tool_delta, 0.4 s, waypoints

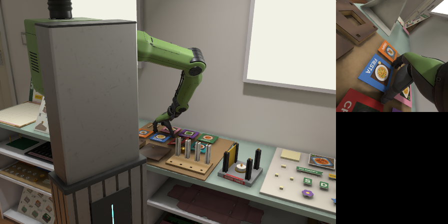R -10 659 1442, 11 98 19, -84 -2 55, 94, tips 15 -8 124, 24 101 125, 6 102 126, -10 40 66. Base. Camera 685, 0 35 94, 100 -1 0

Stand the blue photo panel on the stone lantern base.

R500500501500499500489t500508500i500491500m500492500r500500500 B500500500
